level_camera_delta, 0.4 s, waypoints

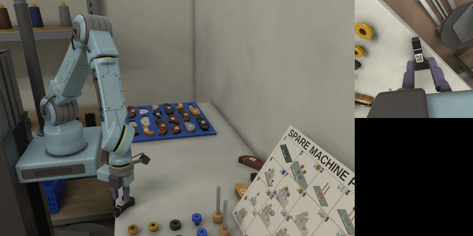R -169 542 741, 0 100 0, -90 0 43, 28. Base. Camera 1367, -1 37 93, 100 3 0

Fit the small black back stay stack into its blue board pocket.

R501520501500500500500 B500500500
